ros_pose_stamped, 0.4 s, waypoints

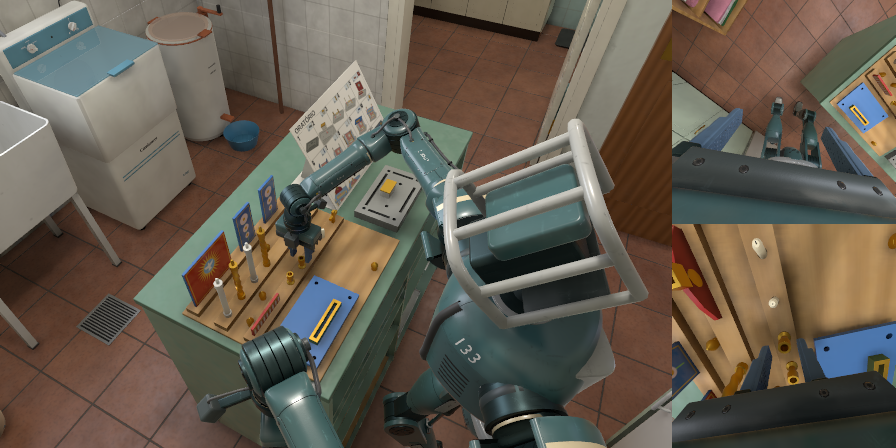R 390 -420 78, 0 0 -100, -86 52 0, 36. L 391 145 401, 0 0 -100, 0 -100 0, 110. Base. Camera 331 391 1108, -3 -66 -75, -100 5 -1
right_pose: {position: {x: 0.3899, y: -0.4198, z: 0.0783}, orientation: {x: -0.491, y: 0.871, z: 0.000, w: 0.000}}
right_gripper: {position: 0.0359}
left_pose: {position: {x: 0.3911, y: 0.1446, z: 0.4008}, orientation: {x: 1.000, y: 0.001, z: 0.001, w: 0.000}}
left_gripper: {position: 0.1100}
base: {forward: 0.0000, left: 0.0000, turn_left: 0.000}

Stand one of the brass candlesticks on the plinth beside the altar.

right_pose: {position: {x: 0.3892, y: -0.4195, z: 0.0570}, orientation: {x: -0.492, y: 0.871, z: 0.000, w: 0.000}}
left_pose: {position: {x: 0.3910, y: 0.1447, z: 0.4002}, orientation: {x: 1.000, y: 0.001, z: 0.000, w: 0.000}}
